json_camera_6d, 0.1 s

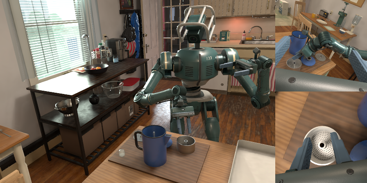R 236 200 1041, 9 96 -26, -100 8 -3, 36. L 469 -111 1070, -96 21 -17, -25 -42 87, 110. Base. Camera 673, -7 -94 -34
{"right": {"position": [0.236, 0.200, 1.041], "rotation": [0.003, -0.259, -0.966, -0.996, 0.084, -0.026], "gripper": 0.036}, "left": {"position": [0.469, -0.111, 1.070], "rotation": [-0.109, -0.885, -0.453, -0.249, -0.417, 0.874], "gripper": 0.110}, "base": [0.000, 0.000, 0.000]}

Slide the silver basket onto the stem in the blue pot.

{"right": {"position": [0.241, 0.216, 1.050], "rotation": [0.029, -0.257, -0.966, -0.995, 0.086, -0.053], "gripper": 0.036}, "left": {"position": [0.469, -0.111, 1.070], "rotation": [-0.108, -0.885, -0.453, -0.249, -0.417, 0.874], "gripper": 0.110}, "base": [0.000, 0.000, 0.000]}
